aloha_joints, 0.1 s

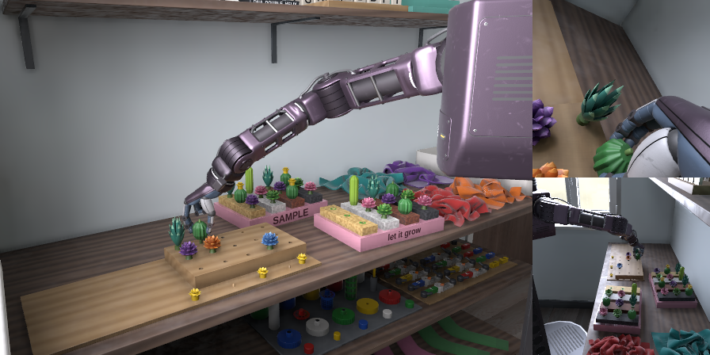R joints 75 39 -105 77 45 -43 70, 609 -201 855, -1 1 -100, 100 -8 -1, 27, tips 12 18 104, 20 58 105, 5 58 105, -8 34 50, -18 33 45. Torso joints 713. Base. Camera 198 674 1227, 26 -93 -26, -96 -27 -2
[1.318, 0.685, -1.839, 1.347, 0.787, -0.752, 1.218, 0.34, 0.012, 0.018, 0.104, 0.020, 0.058, 0.105, 0.005, 0.058, 0.105, -0.008, 0.034, 0.050, -0.018, 0.033, 0.045, 0.713, 0.000, 0.000, 0.000]

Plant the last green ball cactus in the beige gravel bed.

[1.415, 0.751, -1.861, 1.473, 0.836, -0.817, 1.214, 0.16, 0.014, 0.034, 0.100, 0.019, 0.050, 0.103, 0.005, 0.052, 0.103, -0.008, 0.034, 0.048, -0.018, 0.033, 0.044, 0.713, 0.000, 0.000, 0.000]
